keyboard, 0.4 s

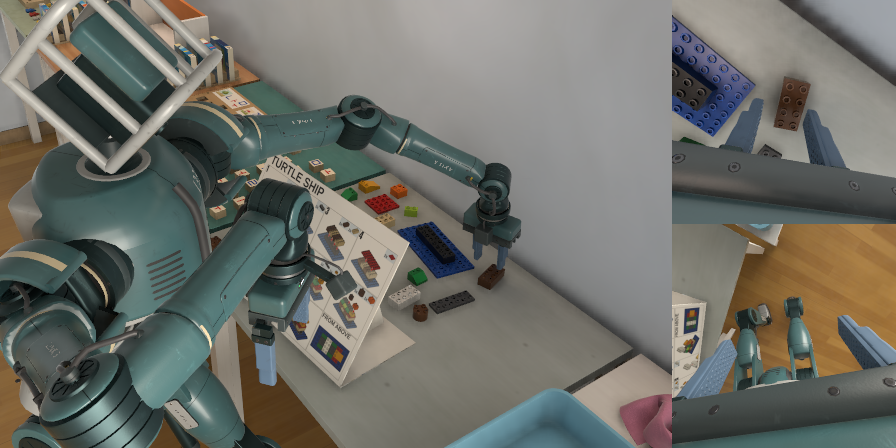R -59 683 717, 0 100 0, -30 0 -95, 110. L 341 978 1292, 10 99 12, 79 0 -62, 45. Base. Camera 1795, 1 57 82, 100 -1 0

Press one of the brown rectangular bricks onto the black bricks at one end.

L> d6 f11 s7
